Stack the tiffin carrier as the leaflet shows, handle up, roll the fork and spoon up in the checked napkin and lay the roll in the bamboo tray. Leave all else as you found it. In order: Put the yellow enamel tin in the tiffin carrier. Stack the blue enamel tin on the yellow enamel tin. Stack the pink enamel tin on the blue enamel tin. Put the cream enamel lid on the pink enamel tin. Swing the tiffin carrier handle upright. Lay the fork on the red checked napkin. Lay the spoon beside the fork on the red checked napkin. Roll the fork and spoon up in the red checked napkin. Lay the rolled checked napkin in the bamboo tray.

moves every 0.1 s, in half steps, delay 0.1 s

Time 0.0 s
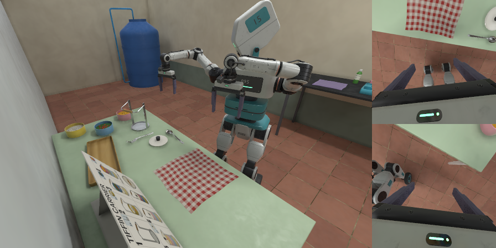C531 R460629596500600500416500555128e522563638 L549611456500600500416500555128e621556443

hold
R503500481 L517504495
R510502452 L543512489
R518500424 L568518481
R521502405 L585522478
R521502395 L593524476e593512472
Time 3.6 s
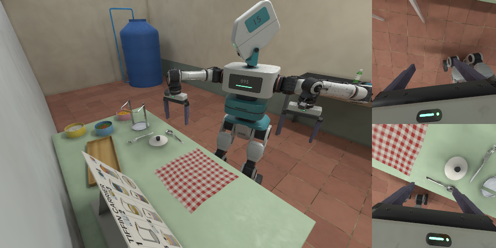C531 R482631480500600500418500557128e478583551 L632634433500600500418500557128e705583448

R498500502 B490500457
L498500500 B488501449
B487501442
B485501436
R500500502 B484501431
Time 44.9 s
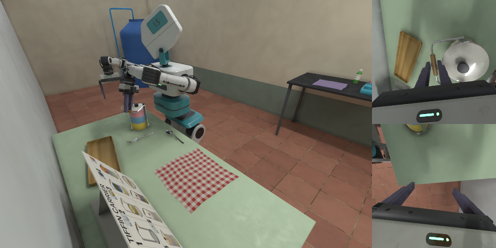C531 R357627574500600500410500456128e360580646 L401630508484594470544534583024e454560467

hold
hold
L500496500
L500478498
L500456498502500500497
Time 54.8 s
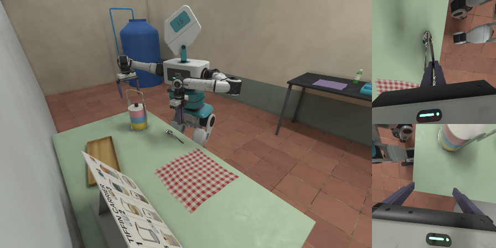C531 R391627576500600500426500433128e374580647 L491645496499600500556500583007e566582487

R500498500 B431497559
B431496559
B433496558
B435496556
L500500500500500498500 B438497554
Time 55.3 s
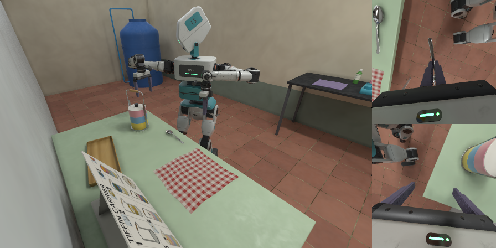C531 R417627586500600500443500418128e384580650 L533645531499600500536500593007e608582538

B441497550
B446498546
L498500498 B452498541
B459498536
B466499530
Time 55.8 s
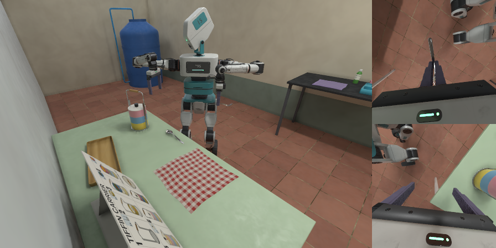C531 R436627598500600500459500409128e392580655 L560645565500600500518500598007e632582587

R498502500 B473500524
B480500517
L498500498 B488500510
B496500505
B504500506
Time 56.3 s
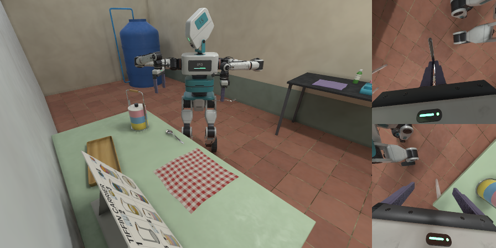C531 R444627604500600500467500406128e395580658 L570645582500600500509500600007e640582609

B511500513
B518500523
L502500500 B524501532
B530501540
B536502548
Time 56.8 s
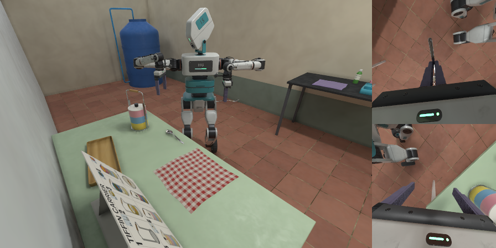C531 R449627591500600500473500404128e397580641 L576645577500600500503500600007e644582609

B542502556
R502500498 L502502500 B547503562
B551503567
B554504571
R502500500 B557504575
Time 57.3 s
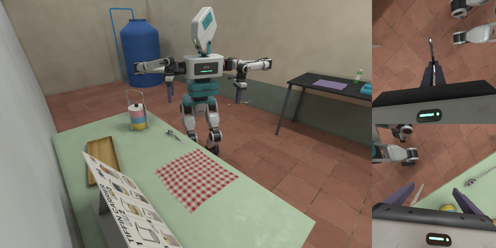C531 R473627551500600500495500400128e411580588 L600645566500600500481500598007e660582612

B559504578
B559504579
B559505579
B559505578
B558504577
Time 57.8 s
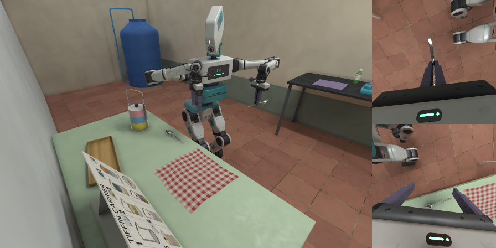C531 R518627507500600500525500403128e448580524 L635645560500600500452500588007e678582621

B556503574
B553503570
B549503565
B545503559
B540502552
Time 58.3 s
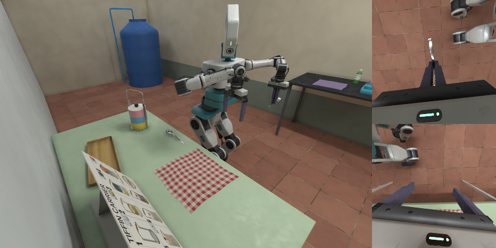C531 R571627480500600500551500414128e498580477 L668645563500600500430500571007e692582634

R498500500 B534501545
B528501537
B522501529
B515500520
R498498500 B508500511
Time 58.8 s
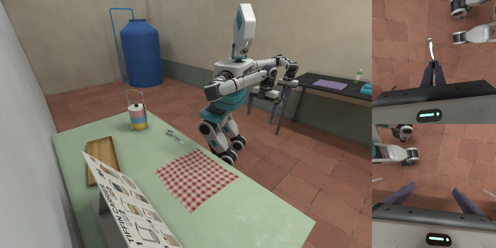C531 R604627472500600500565500424128e533580457 L687645570500600500419500559007e699582644

R496498499 L498498498 B503500502
B502500495
B504500489
B508500483
B511500478
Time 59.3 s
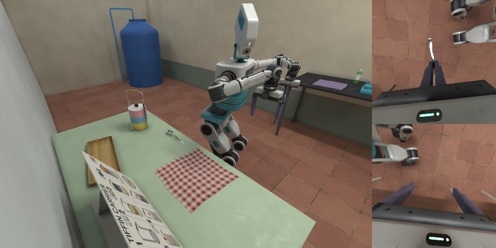C531 R606627470500600500565500424128e535580455 L689645568500600500419500558007e701582642

R500502500 L500500498500502500500 B514500472
B516499466
B518499461
R498500498 B521499456
B523499451
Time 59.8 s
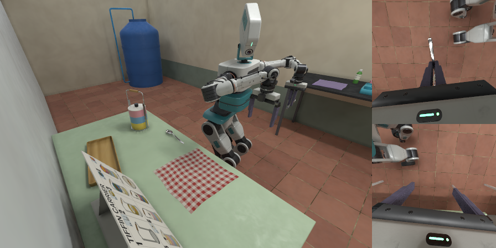C531 R599627463500600500555500417128e527580457 L693645551500600500427500568007e713582623

B525499446
L500500498 B527499442
B529498438
B531498434
B533498431
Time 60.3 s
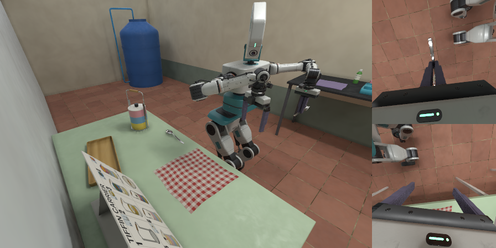C531 R583627453500600500536500407128e511580462 L694645518500600500443500582007e729582584

B534498428
B535497425
R498500500 B536497422
B537497420
B538497419
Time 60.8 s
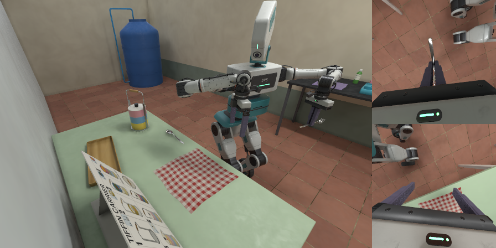C531 R560627445500600500509500400128e493580474 L684645476500600500469500595007e737582530

B538497418
B538497417
B539497417
B539497417
B539497417
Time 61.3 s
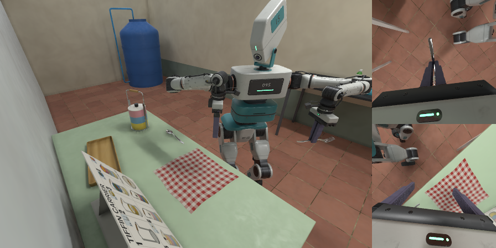C531 R532627445500600500477500403128e478580493 L660645435500600500500500600007e727582469

L498498500 B538497418
B537498419
B536498421
B536498424
L500500500 B535497426
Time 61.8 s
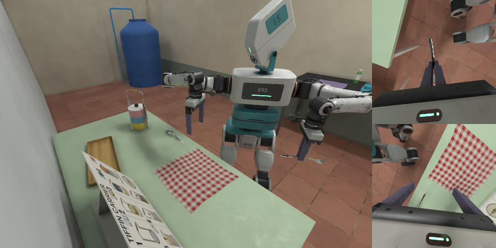C531 R506627453500600500447500415128e471580516 L625645403500600500531500595007e699582415

B533497429
B532498432
B530499436
L502500500 B528499440
B526498444
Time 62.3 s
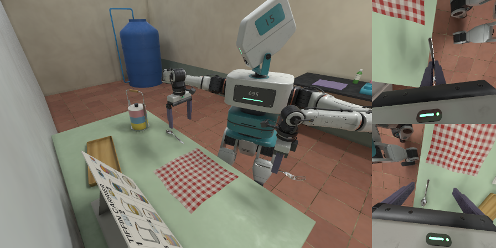C531 R487627466500600500426500432128e469580536 L587645386500600500556500583007e662582377

R500500500 B524498448
B522499453
B519500459
B517500464
B515500469
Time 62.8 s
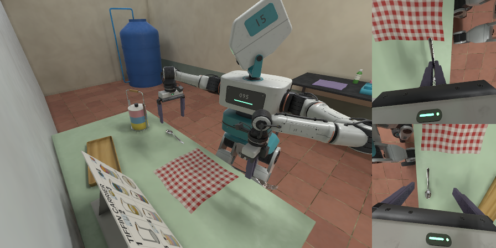C531 R475627478500600500415500448128e472580551 L559645381500600500571500571007e630582358

B512500474
L502500500 B509499480
R502500500 B506499486
R500500498 B504500492
hold
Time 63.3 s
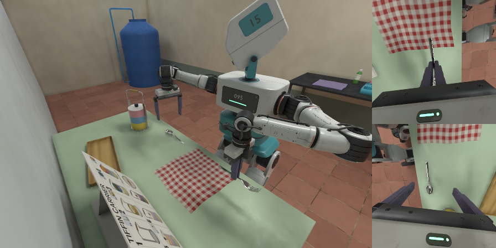C531 R471627485500600500410500456128e474580557 L545645380500600500577500564007e614582350

hold
hold
hold
hold
R507522503500494500460 L475506510
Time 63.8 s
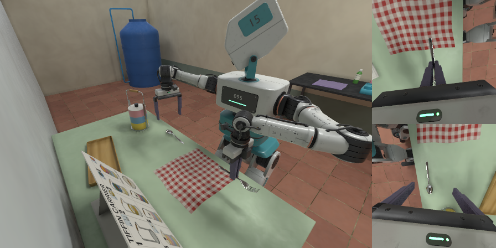C531 R471627485500600500410500456128e474580557 L545645380500600500577500563007e614582350

R515546506500488500460 L449512523
R518568509500486500460 L430516532
R522578509500482500500 L417518536
R524578508500482500500 L411520539500502502500
R522574509500482500500 L412522541e414506533
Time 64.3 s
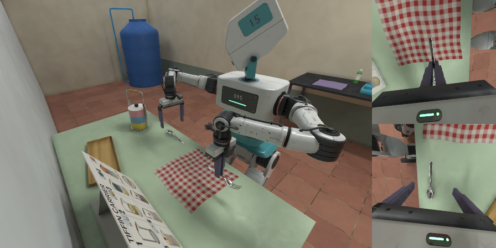C531 R475643486500600500417500445128e476584560 L528649388501600500578500563007e597583353

R517560507498486498500 L412522541e417506538
R513542506498490498500 L409520540e420510544
R507520503500496500460 L411522539500502502500e419508552
R502504500500498500460 L413522539
R500498500500500500460 L424526533
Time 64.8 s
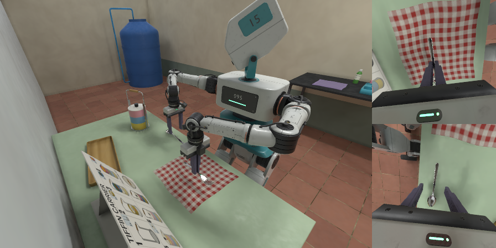C531 R479655488500600500422500437061e477587563 L503656399501600500578499562007e573586365

R500500500500500500479 L443534526
L467542512
L488544502
L500536500
L502526500500500502510
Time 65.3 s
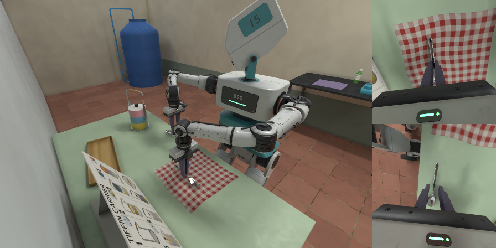C531 R479655488500600500423500437030e477588563 L493666404500600500578500562007e562592375

L500514500500500500507
hold
hold
hold
hold
L500494500
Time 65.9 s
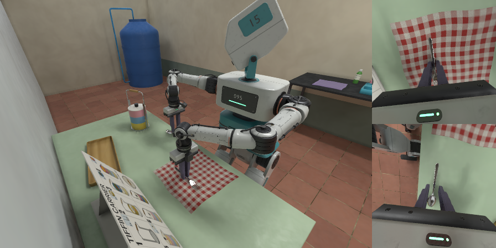C531 R479655488500600500423500437030e477588563 L493668404500600500578500562014e562594375

L500472500
L503450493500500500530
L513446469
L527454441e535470466
L535470421e548476458
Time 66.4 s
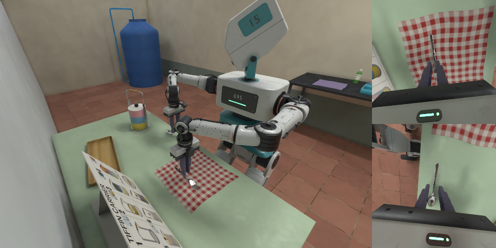C531 R479655488500600500422500437030e477588563 L495658399500600500578500562014e564589373

L540484412
L539490408
L539488408
L541490408
L541490406e548492474
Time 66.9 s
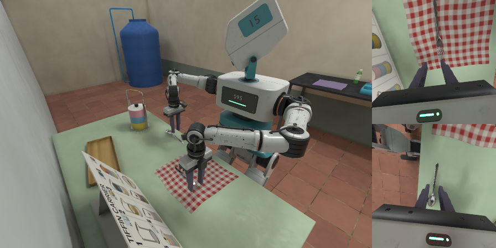C531 R479655488500600500422500437030e477588563 L506654374499600501579500562044e579586361

L539492408e545490478
Re500494500 L537490417
L529492432
R500500500 L520496452
L510500476
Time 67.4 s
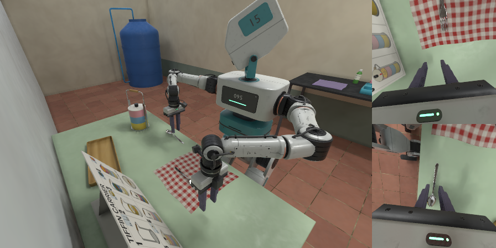C531 R479655488500600500422500437030e477587563 L516651352500600501579500562044e590584355

L503498493
hold
hold
R498520500 L478512516
R496540503 L453524532
